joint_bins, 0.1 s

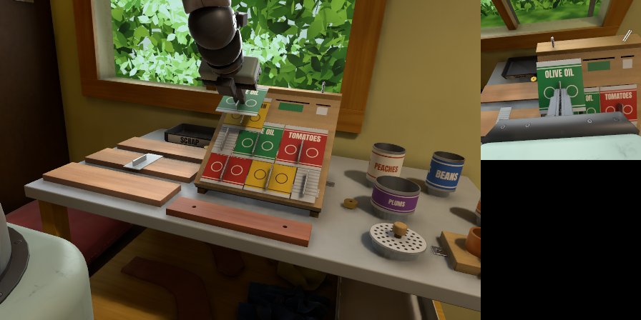R joints 0 30 -6 119 -18 -21 15, 651 -36 205, 77 1 -63, 1 -100 0, 2. Torso joints 576. Base. Camera -46 -257 326, 90 27 -34, 31 -95 6

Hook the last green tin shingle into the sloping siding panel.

141 131 131 128 116 117 130 0 128 128 128 128
